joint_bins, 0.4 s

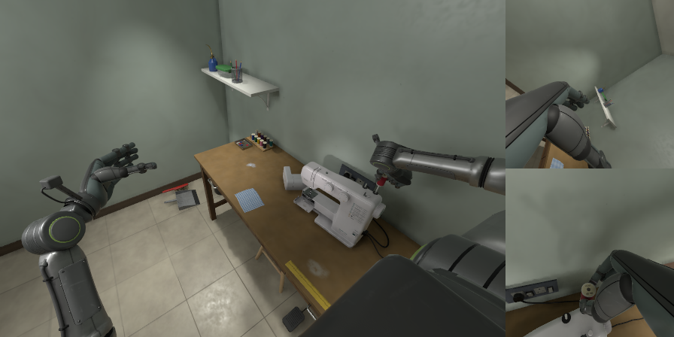R joints -20 83 99 37 -83 148, 372 -866 359, 36 -26 -90, -58 -81 0, 10, tips 18 36 148, 19 75 149, 8 53 75, -12 51 66, -26 50 61. L joints 31 -11 109 33 -58 64, 699 -64 592, 20 -98 1, -98 -20 4, 114, tips 18 13 147, 25 -124 148, 5 -124 149, -15 -125 145, -33 -123 122. Torso joints 937. Head -34 38. Camera 126 -53 929, 65 -44 -62, -56 -83 0

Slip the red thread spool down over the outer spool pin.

130 124 127 125 127 126 0 128 128 128 128 128 128 128 128 128 128 128 128 128 128 128 128 128 128 128 128 128 255 128 128 128 128 128 128 128 128 128 128 128 128 128 128 128 128 128 128
